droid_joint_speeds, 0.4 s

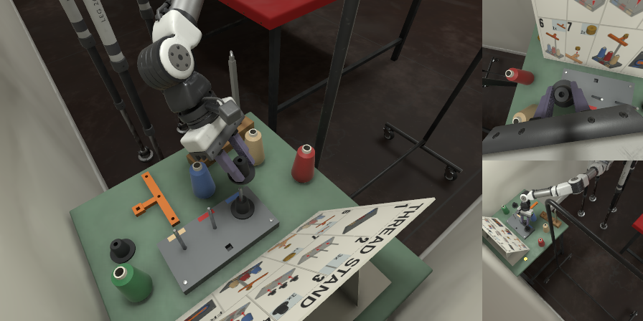R joints 1 107 119 69 -85 -66 92, 895 -289 949, 50 14 -86, 26 -97 0, 31. Torso joints 673. Base. Camera 1135 -504 1379, -46 41 -79, 72 69 -7

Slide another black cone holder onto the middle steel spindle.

[0.14, -0.09, -0.09, -0.10, 0.03, 0.21, 0.54, 0.81, -0.002, 0.000, 0.000, 0.000]
